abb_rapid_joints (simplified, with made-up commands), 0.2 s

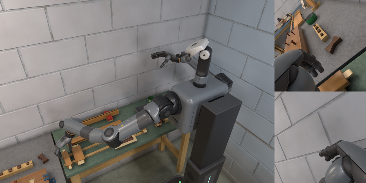R joints 19 45 -3 118 -98 43 -139, 523 -59 487, 11 92 -37, 95 2 32, 96, tips 17 -13 122, 29 106 123, 6 107 125, -18 107 121. L joints 2 67 -1 61 -146 71 -107, 413 711 79, -7 -4 -100, 3 -100 3, 53, tips 17 -12 124, 27 -81 125, 6 -82 125, -16 -82 121. Torso joints 770. Base. Camera -590 746 1180, 71 -41 -58, -50 -87 0
T_ROB_R: MoveAbsJ [19.5,45.4,-2.8,117.9,-98.0,42.8,-139.3], v10, fine, tool0;
T_ROB_R: g_MoveTo 96.0;
T_ROB_R: Set_thumb [16.8,-12.7,121.9];
T_ROB_R: Set_index [29.1,106.0,123.5];
T_ROB_R: Set_middle [5.6,107.0,124.6];
T_ROB_R: Set_ring [-18.0,106.8,121.1];
T_ROB_L: MoveAbsJ [2.4,67.1,-1.3,60.5,-145.9,70.9,-107.0], v10, fine, tool0;
T_ROB_L: g_MoveTo 52.9;
T_ROB_L: Set_thumb [17.1,-12.0,123.7];
T_ROB_L: Set_index [26.7,-81.3,124.9];
T_ROB_L: Set_middle [5.6,-81.6,124.7];
T_ROB_L: Set_ring [-15.7,-82.0,121.1];
Set_torso [770.0];
Set_base [0.0,0.0,0.0];

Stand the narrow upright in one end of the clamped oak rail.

T_ROB_R: MoveAbsJ [19.4,45.3,-2.8,117.9,-97.9,42.8,-139.4], v10, fine, tool0;
T_ROB_L: MoveAbsJ [3.1,68.1,-5.4,59.8,-145.8,69.3,-104.5], v100, fine, tool0;
T_ROB_L: g_MoveTo 53.2;
T_ROB_L: Set_thumb [17.2,-11.7,123.7];
T_ROB_L: Set_index [26.6,-81.5,124.9];
T_ROB_L: Set_middle [5.6,-82.2,124.7];
T_ROB_L: Set_ring [-16.1,-81.8,121.1];
